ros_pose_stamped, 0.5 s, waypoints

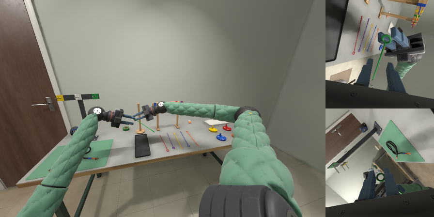R 742 -490 221, 64 69 -35, -55 9 -83, 19. L 702 -439 229, -40 -83 -38, -13 -35 93, 30. Camera 122 -79 544, 62 -71 -33, -75 -66 0
right_pose: {position: {x: 0.7418, y: -0.4901, z: 0.2206}, orientation: {x: -0.672, y: 0.474, z: -0.075, w: 0.564}}
right_gripper: {position: 0.0191}
left_pose: {position: {x: 0.7018, y: -0.4389, z: 0.2285}, orientation: {x: 0.811, y: -0.172, z: -0.134, w: 0.542}}
left_gripper: {position: 0.0297}

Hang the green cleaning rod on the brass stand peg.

right_pose: {position: {x: 0.7418, y: -0.4903, z: 0.2205}, orientation: {x: -0.672, y: 0.474, z: -0.075, w: 0.564}}
right_gripper: {position: 0.0005}
left_pose: {position: {x: 0.6863, y: -0.4731, z: 0.2130}, orientation: {x: 0.810, y: -0.174, z: -0.132, w: 0.544}}
